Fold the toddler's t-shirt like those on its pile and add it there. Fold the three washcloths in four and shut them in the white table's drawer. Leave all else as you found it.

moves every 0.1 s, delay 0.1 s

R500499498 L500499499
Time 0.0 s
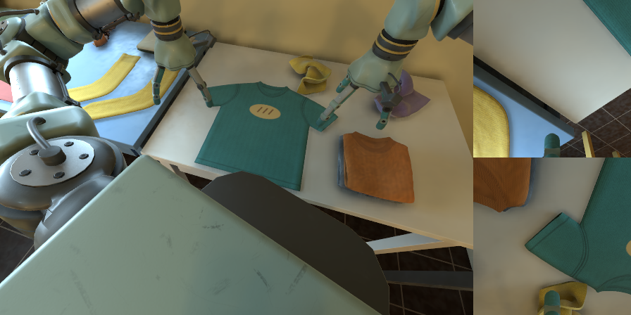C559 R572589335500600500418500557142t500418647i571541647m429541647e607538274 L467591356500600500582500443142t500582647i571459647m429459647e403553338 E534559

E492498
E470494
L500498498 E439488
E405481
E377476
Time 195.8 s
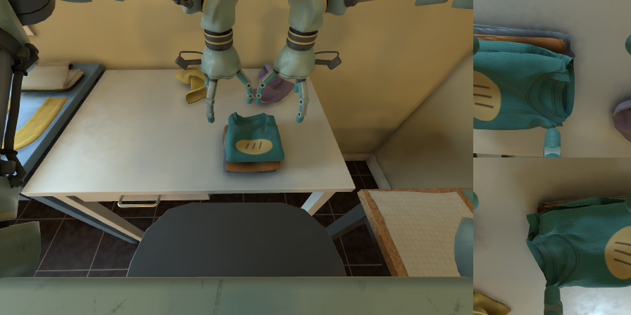C554 R536585360499600500438500422130t500427647i563536647m437536647e586508313 L493585360500600500438500579130t500573647i563464647m437464647e439508318 E500554

R501503488500518500500 L499503488500482500500
R501503488500518500500 L499504488500482500500
R501504488500518500500e501499499 L499504488500482500500
R500504488500517500500 L499504488500483500500
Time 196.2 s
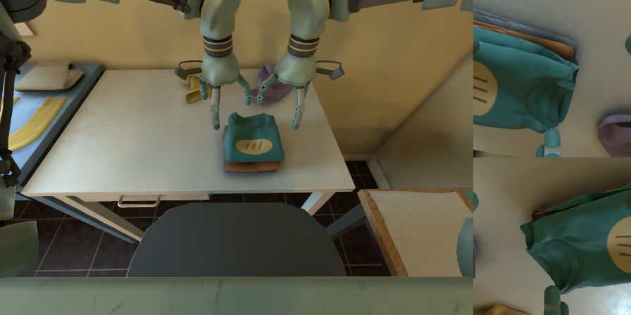C554 R537587357500600500422500437130t500427647i563536647m437536647e588508312 L492587357500600500423500564130t500573647i563464647m437464647e437507317 E500554

R500504488500517500500 L499504488500483500500
R500505488499517500500 L499505488500483500500
R500506488500517500500 L500506487500483500500
R499507487500517500500 L500506487500482500500
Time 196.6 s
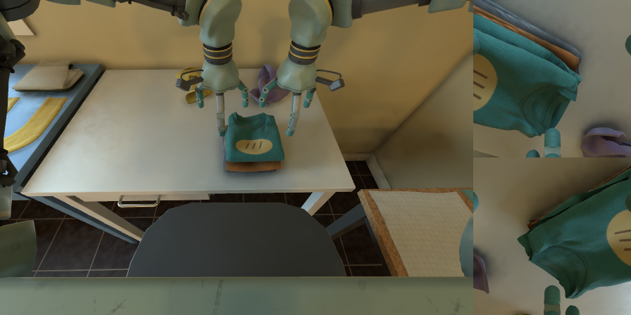C554 R537589353500600500411500454130t500427647i563536647m437536647e590507311 L492589353500600500412500547130t500573647i563464647m437464647e436507317 E500554

R499507486500518500500 L501507486500482500500
R498507486500518500500 L501507486500482500500
R498507486500518500500 L501508487500483500500
R499508488500517500500 L501508488500483500500
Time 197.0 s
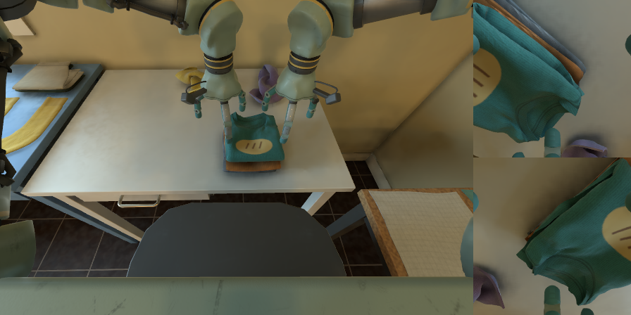C554 R537592349500600500403500474130t500427647i563536647m437536647e591508310 L493592348500600500404500527130t500573647i563464647m437464647e436506317 E500554

R499508490500517500500 L501508490500483500500
R499509492500516500500 L501509492500483500500
R499508494500515500500 L500509495500485500500
R499509496500510500500 L499509496500490500500
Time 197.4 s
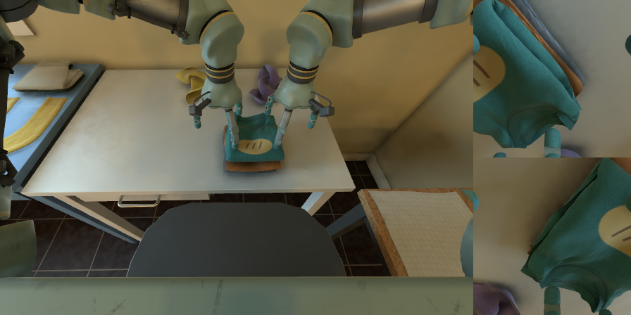C555 R535595341500600500400500494130t500427647i563536647m437536647e590509306 L492595341500600500400500507130t500573647i563464647m437464647e434507312 E500554

R499509498 L499509498e503504502
R499509499 L500509498
R500509499 L500509499
R500509499 L500509499
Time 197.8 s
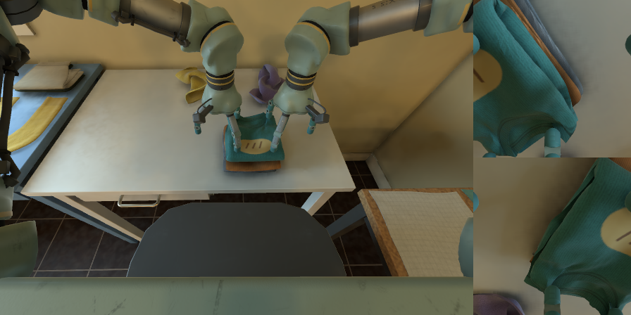C554 R536598345500600500400500500130t500427647i563536647m437536647e592510312 L493598345500600500400500500130t500573647i563464647m437464647e436508318 E500554

R500510499 L499510499
R499510499 L499511499
R499510499 L500511499
R500510499 L500509499
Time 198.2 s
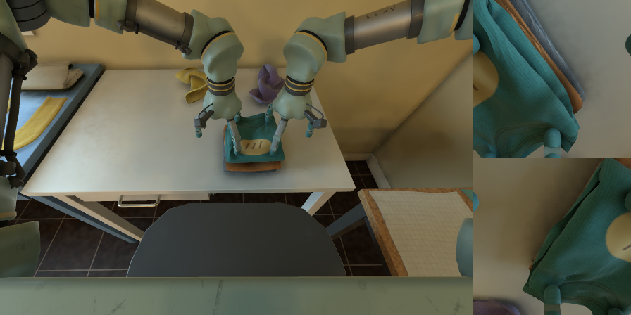C555 R535603343500600500400500498130t500427647i563536647m437536647e591514311 L492603342500600500400500499130t500573647i563463647m437464647e436511314 E500554

R500508499 L500508499
R500506499 L499506499
R499504499 L499505498
Ri499500500 Li500501500m500499500
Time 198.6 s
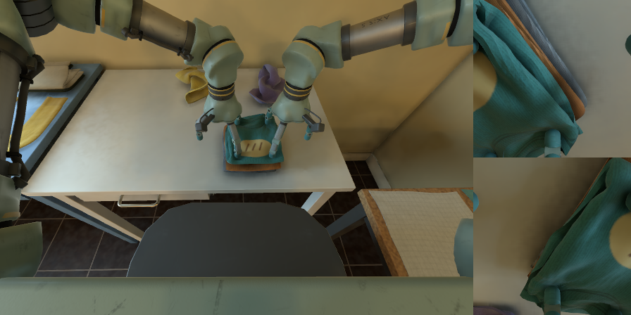C555 R535606343500600500400500498131t500427647i564537647m437537647e591516312 L492606342500600500400500499130t500573647i563463647m436464647e437513315 E500554

hold
L499501499500500500500m501499500
hold
R500500499
Ri498500500 Lm501500500
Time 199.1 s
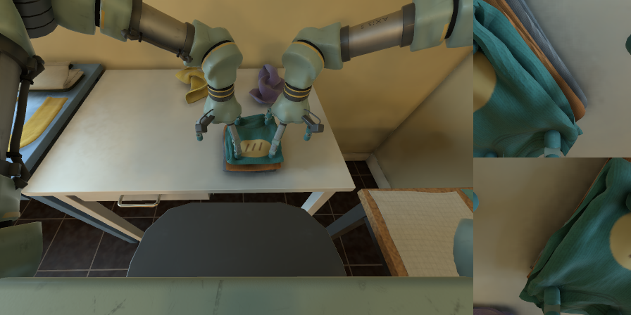C555 R535606341499600500400499500131t500427647i564537646m437536647e590515309 L492606341500600500400500500131t500573647i563463646m436463646e435513315 E500554

Li500502500
Rm500500499
Lm501500501
Ri498499501 Li500502501
Lm502500501
Rm501500501 Li499502501
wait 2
R500497499t500504500i495497501m505497501 L499498498t500496500i496503500m504502500
R500494499t500512500i489493500m511494500 L499494498t500488500i489506500m510506500
R499489499 L499489499m510506500
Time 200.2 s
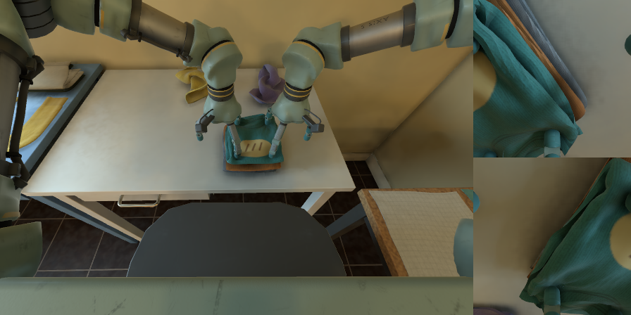C555 R535605341499600500400499500127t500429647i562536647m438536647e590515309 L492605341500600500400500500127t500571647i562464647m438464647e435513315 E500554

R499484499t500508500i490494500m510494500 L499484499t500491500i489506500m510506500
R499479499t500504500i489494500m511494500 L500479499t500495500i489506500m510506500
R500476499t500504500i489494500m511494500e497486495 L500476498t500496500i489506500m511506500
R500477498500499499500t500505500i489494500m510494500 L500477498501502500500t500495500i489506500m511506500
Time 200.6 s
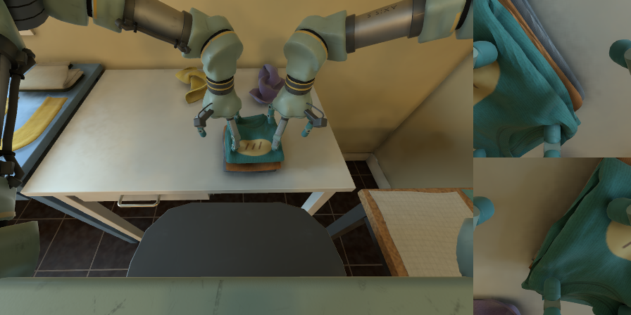C554 R534602347500600500400500499099t500439647i549528646m452528647e590514315 L491602347500600500400500499099t500560647i549472646m451471647e435511319 E500554

R500479498501497499500t500507500i489494500m510494500 L499479499501504501500t500493500i490506500m511506500
R500482499502492498500t500509500i489494500m510494500 L499482500502509502500t500492500i490506500m510506500
R501484501503486497500t500509500i490494500m510494500 L499484501503513503500t500491500i490506500m510506500
R503485502504483496500t500509500i491495500m510494500 L498486502505517504500t500492500i491506500m510506500
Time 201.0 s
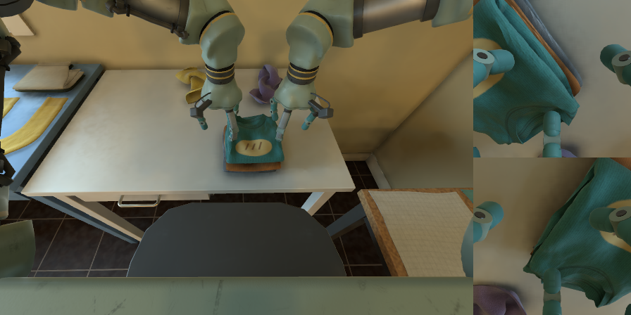C555 R535594341501600502400501495075t500448647i536521647m463521647e590508305 L492594341499600501400499507075t500552647i537479647m463478647e435506312 E500554

R505486503505482496500t500511500i496497500m504497500 L497487503505518504500t500488500i496503500m504503500
R507487505505482496500t500512500i496498500m504498500 L496487505505519504500t500488500i496502500m504503500
R509488507505481496500i499500500m501500500 L496488506505518504500t500488500m502501500
R510489508505481495500t500503499i494496499m507496499 L495488508505518504500t500498499i494503499m507504499
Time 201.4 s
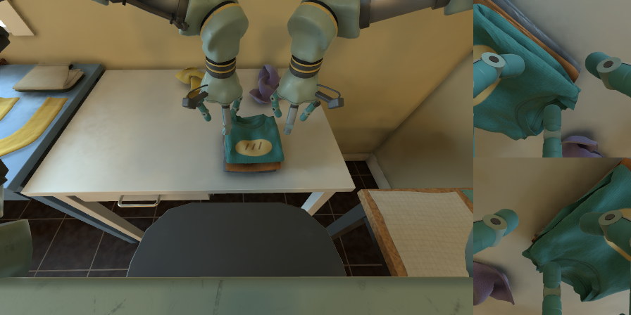C555 R537590342505600508404507474056t500461647i530517647m470517647e590504303 L491590342495600508404493528056t500538647i530483647m470483647e436502310 E500554

R511489509505481495500t500504500i499499500m501499500 L494489509505518504500t500497500i499501500m501500500
R512489510505482496500t500504499i497498499m503498499 L493489510505519504500t500497499i497502499m503502499
R513489511505482496500t500508498i494497498m506497498 L493490511505519504500t500493499i494504498m506503498
R514490512505482496500t500501500i502501500m498501500 L492491512505519504500t500499500i502499500m498499500
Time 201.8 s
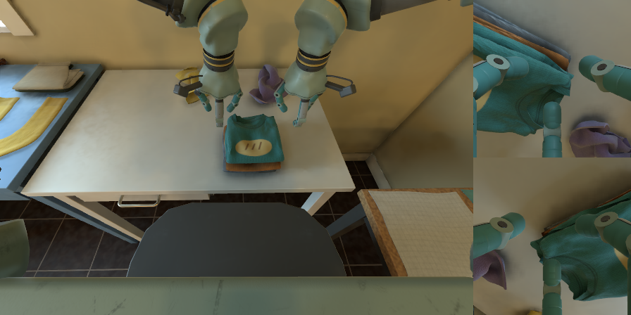C555 R541586346507599515413513453047t500466646i527515646m474515646e591502301 L489586346493599515413487547047t500533646i527485646m473485646e436499308 E500554

R515491512505481496500i503502501m497502501 L492491513505518504500i503498501m497498501
R516491513506481496500e514506496 L492490514505518504500
R516491513506481496500e515507496 L492490514506518504500
R517491514505482495500e514507496 L491491514506519504500
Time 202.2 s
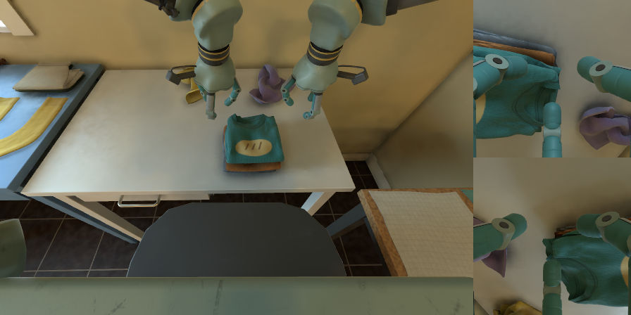C555 R546583351507597523426521436049t500467647i528516646m472516646e595501298 L486583351492597522426479564049t500533646i528484646m472484646e434498307 E500554

R518491514505482495500 L491491514505519504500
R518491515505482496500 L490492514505518504500
R517491515505482496500e517511495 L491491514505518504500
R517491515505482496500e517512496 L491491514505518504500
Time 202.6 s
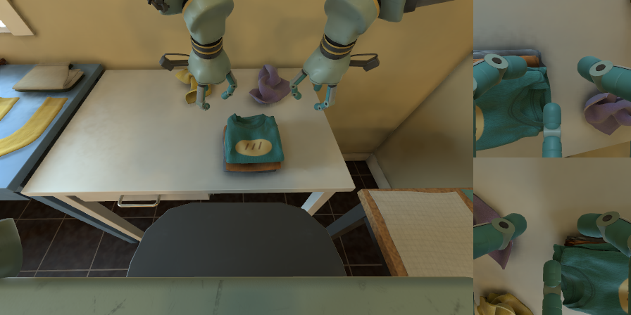C555 R553581357507595530443528423050t500467647i528516646m472516647e600503296 L483581357494595530443472577050t500533646i528484646m472484647e432497306 E500554

R517491514505481496500 L491491514505519504500
R517490513506481496500 L491491514505518504500
R516490513506482496500 L491491513505518504500
R514491511505483496500 L492491511505517504500
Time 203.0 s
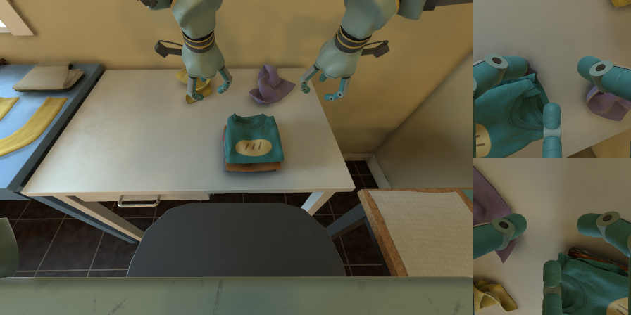C554 R560577367503593537463535414050t500467647i528516646m472516647e607505298 L482577367496593536463465586050t500533646i528484646m472484647e430496309 E500554

R512492510504485496500 L493491510505515503500
R509493507503488497500 L494493507504512503500
R506494505503492498500 L496495505503509502500
R503496502502495499500 L497497502
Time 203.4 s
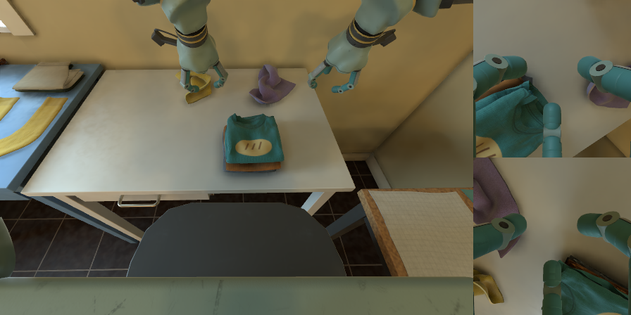C555 R563576366501591541479540411050t500467647i528516646m472516647e610507291 L479575366499591542480459589050t500533646i528484646m472484647e425496304 E500554

hold
hold
hold
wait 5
R498498499 B504501500
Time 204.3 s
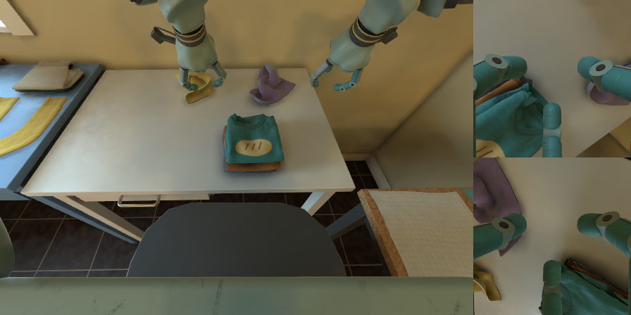C555 R563575366500591542482542411050t500467647i528516646m472516647e611507290 L478575367500591542483458589050t500533646i528484646m472484647e424496303 E500554

B513503500
B525506500
R498501503 B534508500
B535509501
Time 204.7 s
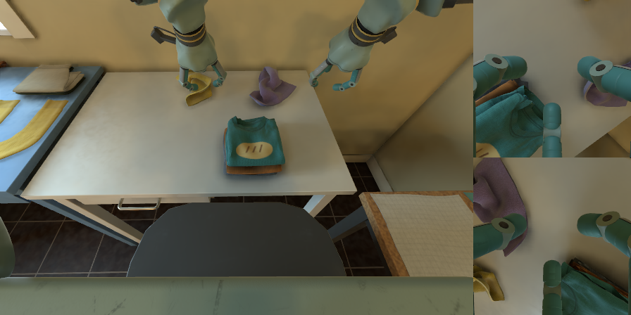C554 R564574373500590543482542411050t500467647i528516646m472516647e611507299 L479574374500590543483458589050t500533646i528484646m472484647e425496312 E500554

B528507501
B515504500
hold
hold
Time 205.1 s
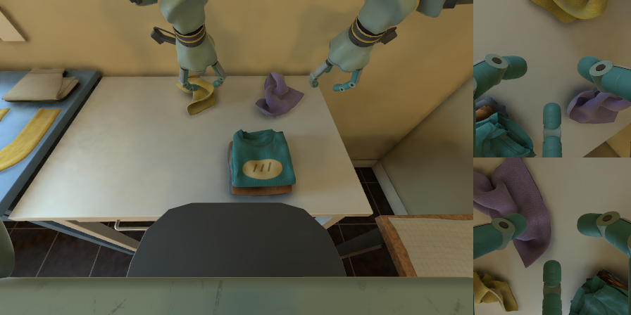C554 R567573366500591541481541411050t500467647i528516646m472516647e614504287 L482573367501591541483459590050t500533646i528484646m472484647e428493302 E500554

hold
hold
hold
hold
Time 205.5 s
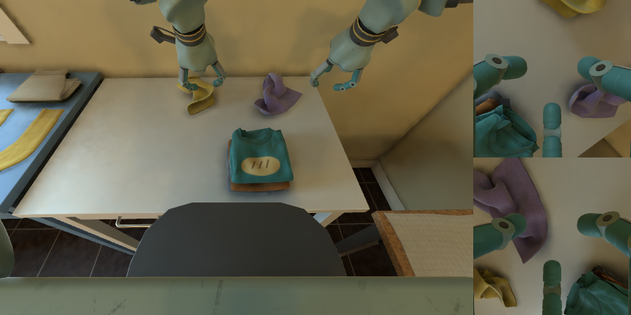C554 R562576369500590543482542411050t500467647i528516646m472516647e609509295 L477576370500590543483458589050t500533646i528484646m472484647e422498308 E500554

hold
hold
hold
hold
